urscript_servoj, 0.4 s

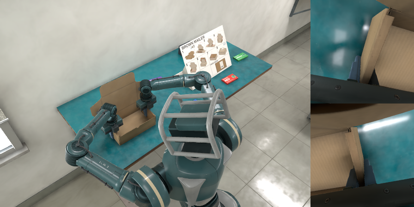R joints 101 29 -102 88 101 -84 56, 499 -125 33, -2 0 -100, 1 -100 0, 10. L joints 103 27 -107 89 102 -79 60, 494 111 18, 0 1 -100, 0 -100 -1, 10. Torso joints 245. Base. Camera -300 463 1128, 54 -44 -71, -63 -78 0
servoj([1.7643, 0.5138, -1.7852, 1.5377, 1.7587, -1.4715, 0.9842]) # right
rq_move(233) # right
servoj([1.7990, 0.4739, -1.8757, 1.5617, 1.7795, -1.3848, 1.0397]) # left
rq_move(233) # left
set_torso([0.245])
set_base([0.000, 0.000, 0.0000])

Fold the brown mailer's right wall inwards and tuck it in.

servoj([1.7511, 0.5138, -1.8199, 1.5442, 1.7411, -1.4309, 0.9781]) # right
rq_move(240) # right
servoj([1.7822, 0.4674, -1.8872, 1.5493, 1.7727, -1.3773, 1.0441]) # left
rq_move(239) # left
set_torso([0.246])
set_base([0.000, 0.000, 0.0001])
